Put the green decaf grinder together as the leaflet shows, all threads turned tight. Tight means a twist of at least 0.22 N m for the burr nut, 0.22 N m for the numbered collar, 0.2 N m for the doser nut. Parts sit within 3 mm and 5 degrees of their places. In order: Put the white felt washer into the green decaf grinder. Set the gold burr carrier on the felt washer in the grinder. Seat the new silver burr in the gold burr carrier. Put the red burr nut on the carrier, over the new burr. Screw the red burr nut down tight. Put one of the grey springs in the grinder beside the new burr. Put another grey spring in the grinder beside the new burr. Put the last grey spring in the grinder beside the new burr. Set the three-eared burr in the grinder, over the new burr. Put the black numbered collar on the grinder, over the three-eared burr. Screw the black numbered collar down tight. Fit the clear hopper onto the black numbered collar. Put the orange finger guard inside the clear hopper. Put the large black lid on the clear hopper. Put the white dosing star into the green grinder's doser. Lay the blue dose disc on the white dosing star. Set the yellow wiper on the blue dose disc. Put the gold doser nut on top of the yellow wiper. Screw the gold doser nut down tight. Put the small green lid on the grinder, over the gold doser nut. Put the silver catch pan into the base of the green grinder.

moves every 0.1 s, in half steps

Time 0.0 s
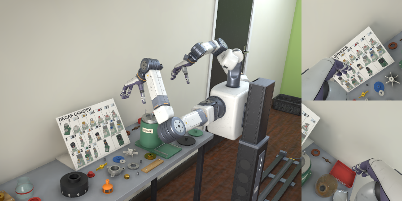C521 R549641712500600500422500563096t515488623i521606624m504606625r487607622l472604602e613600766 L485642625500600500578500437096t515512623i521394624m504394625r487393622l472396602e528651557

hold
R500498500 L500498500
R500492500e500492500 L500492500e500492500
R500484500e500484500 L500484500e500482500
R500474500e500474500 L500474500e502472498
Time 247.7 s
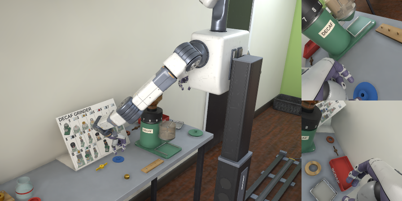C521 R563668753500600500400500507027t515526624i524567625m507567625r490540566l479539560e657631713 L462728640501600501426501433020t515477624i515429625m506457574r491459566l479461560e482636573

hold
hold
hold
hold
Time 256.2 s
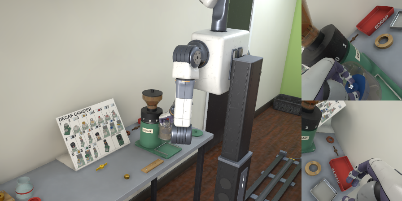C521 R563668753500600500400500507027t515526624i524567625m507567625r490540566l479539560e657631713 L531704668500600500567500426005t516464624i516433625m506455564r490458557l478459552e540659566

hold
hold
L500500500
hold
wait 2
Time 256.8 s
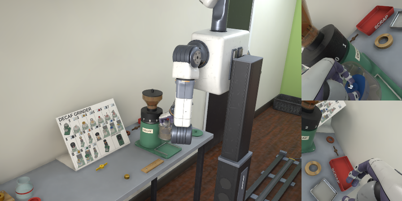C521 R563668753500600500400500507027t515526624i524567625m507567625r490540566l479539560e657631713 L531704668500600500567500426005t516464624i516433625m506455564r490458557l478459552e540659566

Lt500495498i500504499
Lt500498500i500502500
Lt500501500i500499500
Lt500503500i500497500
Lt500504500i500496500
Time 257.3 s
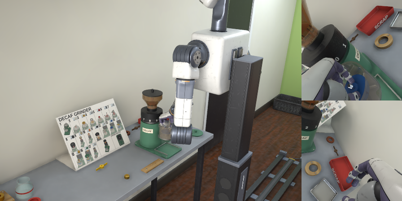C521 R563668753500600500400500507027t515526624i524567625m507567625r490540566l479539560e657631713 L531704668500600500567500426007t516465625i515431625m506455564r490458557l478459552e540659566

hold
Li500499500
hold
Lt500501500
hold
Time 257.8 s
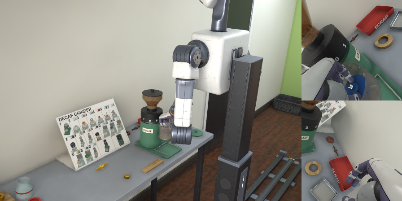C521 R563668753500600500400500507027t515526624i524567625m507567625r490540566l479539560e657631713 L531704668500600500567500426011t516468624i515429625m506455564r490458557l478459552e540659566

L500498500t500501500
L500482500
L499460498t500509500i500497500m500500502r500501502l500500501
L500438500t500509500i500499500m500501505r500501504l500501504
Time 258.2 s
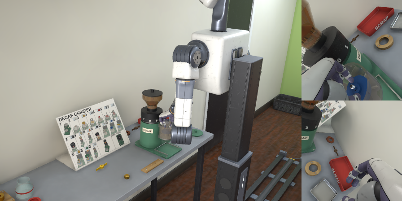C521 R563668753500600500400500507027t515526624i524567625m507567625r490540566l479539560e657631713 L531701667500600500567500426014t515471624i515428625m506455564r490458558l478459552e540659566

L500428497m500500506l500501503
L490434485498498501500m500500506
L475448466m500500505r500500502l500500502
L443474445500496500500t500501500r500500502e464490452
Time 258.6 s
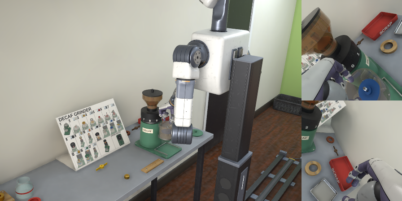C521 R563668753500600500400500507027t515526624i524567625m507567625r490540566l479539560e657631713 L530689666500600500567500426021t515478624i515427625m506456571r490459561l478460555e540659565

L412498435500494500500r500500502e445482431
L388518431500492500500m500500501r500500502l501500502e434474424
L381530431500492500500m500500501r500500502e437468425
L379538435500492500500r500500502e441464429
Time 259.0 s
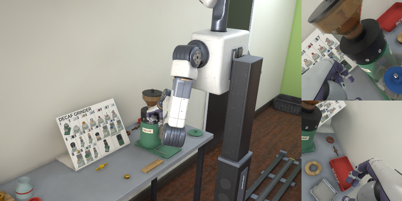C521 R563668753500600500400500507027t515526624i524567625m507567625r490540566l479539560e657631713 L510690652500600500571500429021t515478624i515427625m506456574r490459564l479460558e529655552

L380544437500490500500l500501501e446462438
L381546441501490502500r500501501e450462448
L383550440501490502500e454466455
L381552441500490500500e457468465
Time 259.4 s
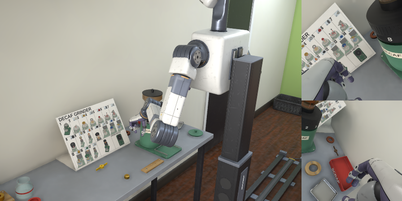C521 R563668753500600500400500507027t515526624i524567625m507567625r490540566l479539560e657631713 L487699640500600500575500434022t515478624i515427625m506456574r490460566l478461559e519647541

L383556443500490500500e460472476
L382558446500490500500e460474486
L388562446500490500500e464480493
L388564446500490503500e465486505
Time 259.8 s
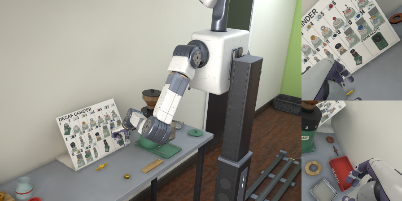C521 R563668753500600500400500507027t515526624i524567625m507567625r490540566l479539560e657631713 L464710629501600500579499439022t515478624i515427625m506456574r490460566l478461559e510642537

L392568448500492503500
L400572455500494500500
L415572461500494500500
L440562473
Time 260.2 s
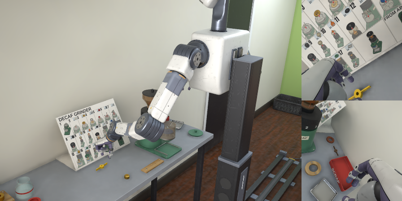C521 R563668753500600500400500507027t515526624i524567625m507567625r490540566l479539560e657631713 L444724620501600500582500443022t515478624i515427625m506456574r490460566l478461559e504641541

L468548485
L489526496500498500500
L499510498
hold
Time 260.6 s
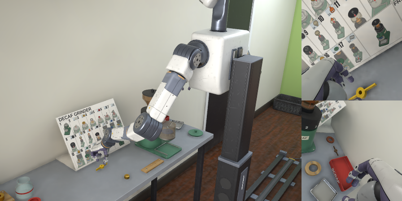C521 R563668753500600500400500507027t515526624i524567625m507567625r490540566l479539560e657631713 L440730618500600500583500444022t515478624i515427625m506456574r490460566l478461559e503643545

hold
hold
L503514500501502502500
L504526502500504503500
